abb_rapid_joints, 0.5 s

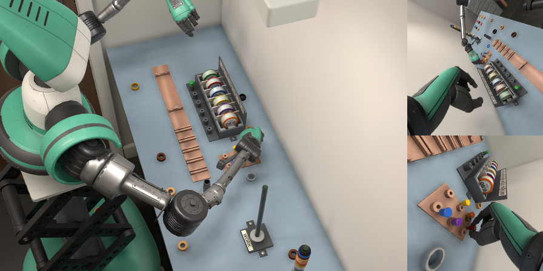R joints 65 52 -78 85 91 -32 -69, 597 -194 28, 48 -8 -88, 17 99 0, 1, tips 15 34 123, 17 56 125, 6 44 69, -9 40 61, -21 40 55. L joints 56 33 -15 96 80 -100 -70, 540 183 285, 40 -7 -91, 17 98 0, 16, tips 15 -25 124, 15 -68 126, 6 -44 74, -10 -40 66, -21 -39 60. Torso joints 243. Base. Camera -47 -1054 1540, 27 53 -80, 89 -46 0
T_ROB_R: MoveAbsJ [65.1,51.9,-77.5,84.9,91.2,-32.0,-69.5], vmax, fine, tool0;
T_ROB_R: g_MoveTo 0.8;
T_ROB_R: Set_thumb [14.6,34.3,123.5];
T_ROB_R: Set_index [16.6,56.4,124.9];
T_ROB_R: Set_middle [6.2,43.9,69.3];
T_ROB_R: Set_ring [-9.5,39.9,60.7];
T_ROB_R: Set_little [-20.6,39.6,55.0];
T_ROB_L: MoveAbsJ [56.0,32.6,-14.9,95.9,80.0,-100.4,-70.4], vmax, fine, tool0;
T_ROB_L: g_MoveTo 15.6;
T_ROB_L: Set_thumb [15.3,-25.3,124.3];
T_ROB_L: Set_index [15.0,-68.3,125.7];
T_ROB_L: Set_middle [6.2,-43.7,73.9];
T_ROB_L: Set_ring [-9.8,-40.2,65.6];
T_ROB_L: Set_little [-21.0,-38.7,59.8];
Set_torso [243.0];
Set_base [0.0,0.0,0.0];

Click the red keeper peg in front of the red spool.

T_ROB_R: MoveAbsJ [66.3,52.9,-77.1,86.9,90.5,-33.4,-67.6], vmax, fine, tool0;
T_ROB_R: g_MoveTo 0.0;
T_ROB_R: Set_thumb [17.9,59.9,112.6];
T_ROB_R: Set_index [21.0,30.5,112.0];
T_ROB_R: Set_middle [6.3,43.9,65.8];
T_ROB_R: Set_ring [-9.4,40.8,57.4];
T_ROB_R: Set_little [-20.9,40.3,52.2];
T_ROB_L: MoveAbsJ [56.0,32.6,-14.9,96.0,80.0,-100.4,-70.4], vmax, fine, tool0;
T_ROB_L: Set_thumb [15.5,-25.6,124.2];
T_ROB_L: Set_index [14.8,-68.1,125.6];
T_ROB_L: Set_middle [6.1,-43.3,73.7];
T_ROB_L: Set_ring [-9.9,-40.2,65.4];
T_ROB_L: Set_little [-20.6,-38.6,59.8];
Set_base [0.0,-0.1,0.0];
